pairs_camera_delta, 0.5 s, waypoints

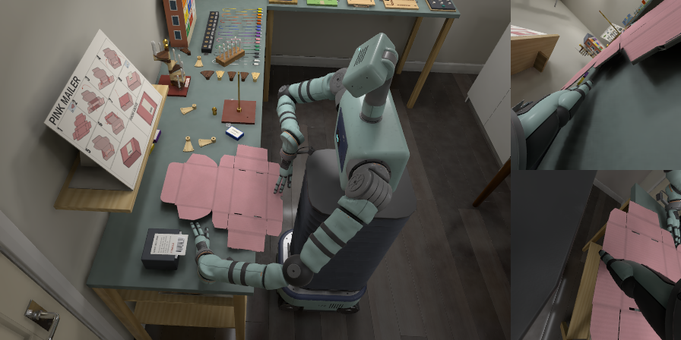R 135 21 1498, 20 29 94, -49 86 -17, 25, tips 47 87 62, 22 119 84, 4 131 83. L -199 281 1346, -17 32 93, 37 90 -23, 25, tips 47 -87 63, 23 -121 81, 4 -129 85. Base. Camera 2042, 2 -63 -78

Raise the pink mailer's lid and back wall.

R: position x=-2 y=-9 z=-14 rotation rx=-1.4 ry=+0.4 rz=+1.5 grip=+1 thumb thumb_x=+0 thumb_y=+0 thumb_z=+0 index index_x=+1 index_y=+1 index_z=-2 middle middle_x=+0 middle_y=+0 middle_z=-1 | L: position x=+0 y=-22 z=+18 rotation rx=-0.1 ry=-0.1 rz=-0.1 grip=+1 thumb thumb_x=+0 thumb_y=+0 thumb_z=+0 index index_x=+0 index_y=+0 index_z=+0 middle middle_x=+0 middle_y=+0 middle_z=+1 | base forward=+0 left=+0 turn_left=+0.0
